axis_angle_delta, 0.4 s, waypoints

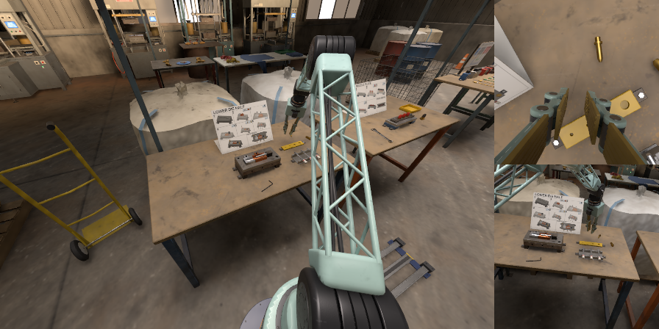R 939 -577 103, 22 -7 -97, -60 -79 -8, 28. Base. Camera 56 174 775, 67 -32 -67, -43 -90 0

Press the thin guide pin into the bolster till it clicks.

position: 4.8 -7.5 -3.0; rotation: -0.47 -0.23 0.85 16.3
base: 0.0 0.0 0.0
